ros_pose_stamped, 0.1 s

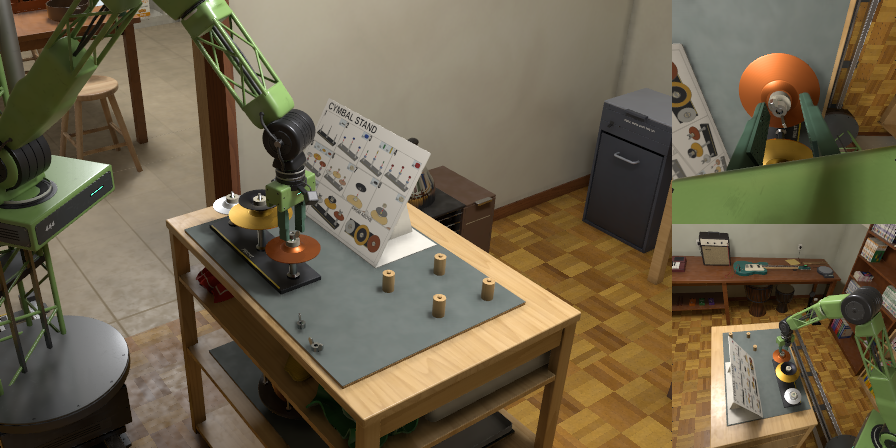R 830 -47 902, 0 0 -100, -36 -93 0, 40. Base. Camera 1407 -1446 1805, -28 82 -50, 95 32 0
pose: {position: {x: 0.8297, y: -0.0474, z: 0.9017}, orientation: {x: -0.983, y: 0.182, z: -0.002, w: 0.000}}
gripper: {position: 0.0396}
base: {forward: 0.0000, left: 0.0000, turn_left: 0.000}

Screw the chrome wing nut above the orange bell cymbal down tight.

pose: {position: {x: 0.8406, y: -0.0623, z: 0.9011}, orientation: {x: -0.989, y: 0.146, z: -0.002, w: 0.001}}
base: {forward: 0.0001, left: -0.0002, turn_left: 0.000}
